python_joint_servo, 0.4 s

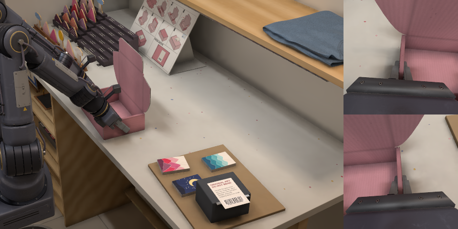R joints -79 36 -62 128 -49 6 75, 450 -107 28, 64 -5 -76, -8 -100 0, 9. L joints -68 30 -58 127 -53 2 62, 471 123 32, 65 -5 -76, -7 -100 0, 9. Torso joints 357. Base. Camera -263 -1525 1043, 46 72 -52, 85 -53 2
right.servo_j([-1.371, 0.635, -1.090, 2.241, -0.851, 0.097, 1.300])
right.gripper.move(0.009)
left.servo_j([-1.185, 0.518, -1.009, 2.215, -0.920, 0.032, 1.088])
left.gripper.move(0.009)
torso.move(0.357)
base.move(0.000, 0.000, 0.000)

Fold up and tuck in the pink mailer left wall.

right.servo_j([-1.366, 0.622, -1.086, 2.242, -0.854, 0.105, 1.293])
right.gripper.move(0.000)
left.servo_j([-1.181, 0.573, -1.028, 2.224, -0.907, -0.020, 1.103])
left.gripper.move(0.000)
torso.move(0.354)
base.move(0.000, 0.000, -0.001)
